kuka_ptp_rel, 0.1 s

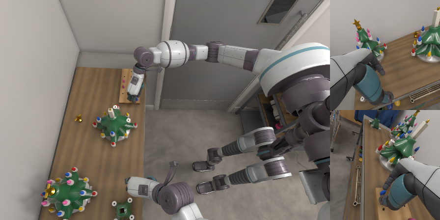R joints 29 51 -12 100 77 -73 -41, 619 -383 54, 0 0 -100, 57 82 0, 7, tips 21 38 153, 23 78 155, 9 54 92. L joints 97 52 -100 123 44 -57 85, 621 84 155, -2 -24 -97, -100 9 0, 35, tips 21 -20 153, 21 -97 155, 8 -54 93. Torso joints 540. Base. Camera 614 178 995, -14 -44 -88, -99 12 10

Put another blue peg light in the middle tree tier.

R: GRIP(0.9)
R: SET_thumb({thumb_x 0.1, thumb_y 2.0, thumb_z 0.5})
R: SET_index({index_x 0.5, index_y -1.7, index_z 0.0})
L: GRIP(35.1)
